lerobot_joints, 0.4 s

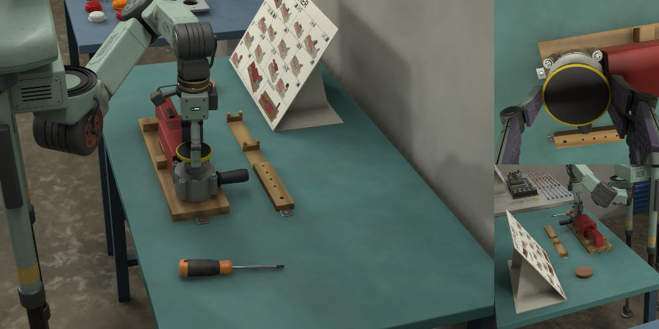R joints -55 105 55 137 53 101 98, 468 -85 134, 0 0 -100, 16 99 0, 73. Torso joints 620. Base. Camera 154 -1377 974, 26 79 -55, 95 -30 3
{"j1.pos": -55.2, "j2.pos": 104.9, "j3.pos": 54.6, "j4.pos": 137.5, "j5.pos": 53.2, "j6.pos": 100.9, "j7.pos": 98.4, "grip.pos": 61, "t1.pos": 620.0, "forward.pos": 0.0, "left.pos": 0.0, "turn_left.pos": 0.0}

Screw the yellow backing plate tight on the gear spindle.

{"j1.pos": -56.3, "j2.pos": 105.9, "j3.pos": 55.0, "j4.pos": 137.7, "j5.pos": 53.1, "j6.pos": 99.4, "j7.pos": 131.4, "grip.pos": 70, "t1.pos": 620.7, "forward.pos": 0.0, "left.pos": 0.1, "turn_left.pos": 0.0}
